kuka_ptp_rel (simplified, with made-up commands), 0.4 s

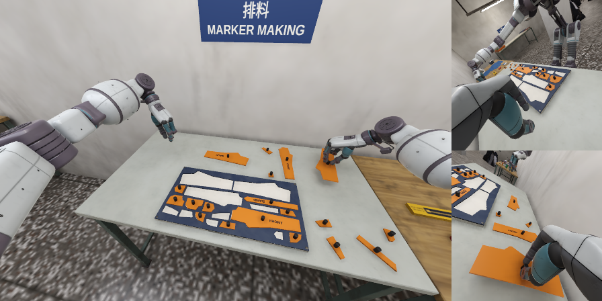R joints 96 47 -68 58 112 -66 -66, 881 -377 78, 4 7 -100, 41 91 8, 1, tips 21 41 153, 24 71 156, 8 54 82. L joints 103 46 -67 53 115 -107 -103, 785 424 175, -4 -7 -100, 43 90 -7, 13, tips 21 -35 154, 23 -81 155, 9 -54 92. Torso joints 437. Base. Camera 220 17 603, 76 16 -63, 20 -98 0

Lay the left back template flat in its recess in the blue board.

R: PTP_REL {A1 0.31, A2 2.19, A3 -4.25, A4 15.44, A5 -4.21, A6 8.32, A7 14.13}
R: GRIP(0.0)
L: PTP_REL {A1 -0.08, A2 0.09, A3 0.01, A4 0.19, A5 0.03, A6 0.07, A7 0.07}
